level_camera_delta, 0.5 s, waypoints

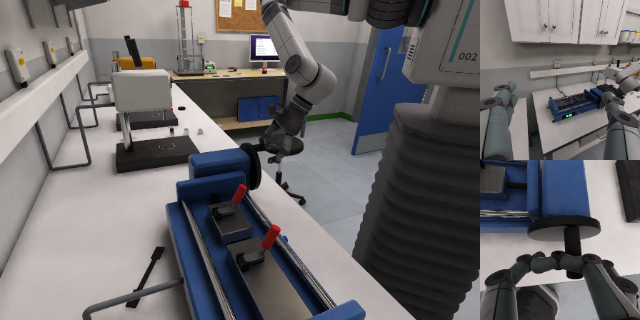R 84 315 683, -49 87 -4, -38 -18 91, 30, tips 0 -31 141, 12 -21 106, -12 54 147. L 552 -34 255, -100 7 0, 0 4 100, 126, tips 0 75 145, 12 -74 147, -12 -74 147. Camera 1316, 1 44 90, 100 -3 0

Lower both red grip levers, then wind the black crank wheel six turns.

R500476500500500500498t500502499i500500500m500500500 L499500500500500500500
